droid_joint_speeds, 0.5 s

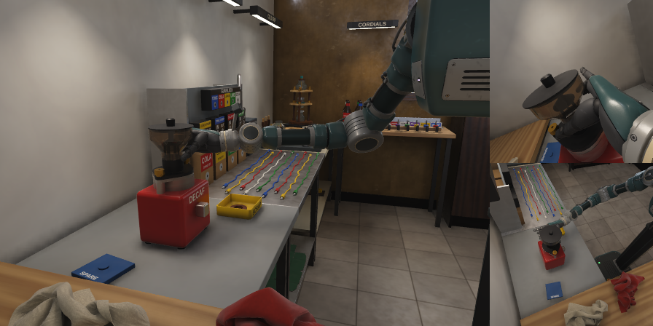R joints 24 38 -31 85 79 -6 32, 678 -144 971, 48 82 -30, 87 -42 24, 96, tips 15 -10 124, 27 146 94, 4 102 125, -12 103 122, -39 123 85. Torso joints 754. Base. Camera 183 675 1167, 32 -92 -25, -94 -33 -1

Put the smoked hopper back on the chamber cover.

[-0.34, 0.09, 0.47, 0.15, 0.74, -0.25, -0.80, 0.00, 0.000, 0.000, 0.000, 0.000, 0.000, 0.000, 0.000, 0.000, 0.000, 0.000, 0.000, 0.000, 0.000, 0.000, 0.000, 0.000, 0.000, 0.000, 0.000]
